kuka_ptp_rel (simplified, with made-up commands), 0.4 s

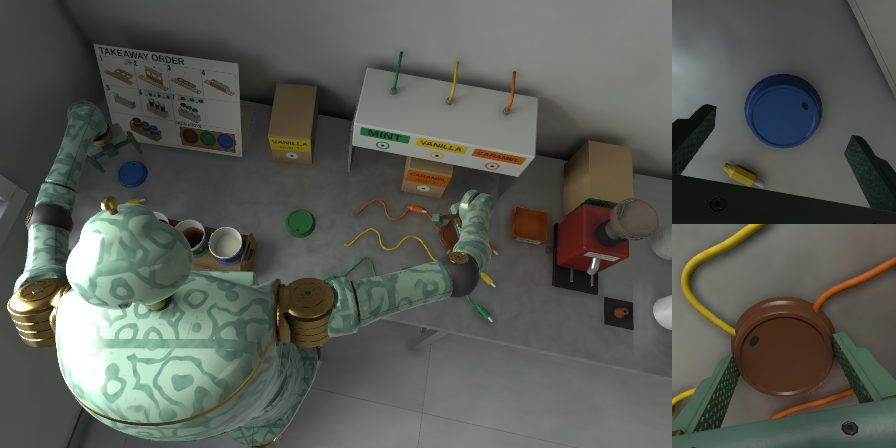R joints 68 77 -98 60 -94 67 -143, 360 -654 24, 1 0 -100, 97 24 1, 80. L joints 58 29 -37 57 85 -118 -97, 579 350 81, 0 1 -100, 54 -84 -1, 110. Torso joints 372. Base. Camera -105 -281 1277, 37 -1 -93, 0 -100 1

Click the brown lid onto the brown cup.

R: PTP_REL {A1 1.35, A2 1.34, A3 0.05, A4 2.58, A5 -1.90, A6 1.12, A7 1.38}
R: GRIP(79.0)
L: PTP_REL {A1 -0.03, A2 0.04, A3 0.02, A4 0.06, A5 0.03, A6 -0.01, A7 0.01}
